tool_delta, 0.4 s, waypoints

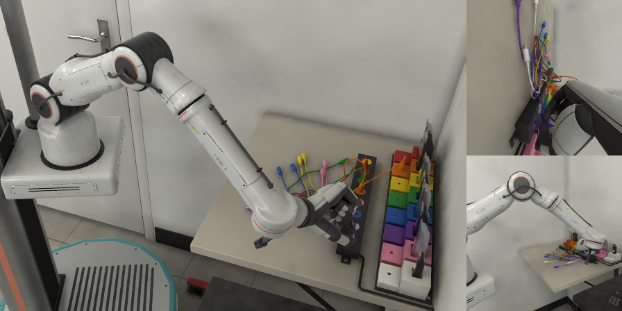R 316 868 834, 79 60 -11, 19 -6 98, 0, tips 23 52 155, 26 78 158, 10 64 90, -14 61 80, -31 59 72. Base. Camera 919, 1 61 79, 100 -2 0

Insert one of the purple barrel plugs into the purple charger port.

R507499503500497500500t505529482i506471479m500500499r500500500l501500500
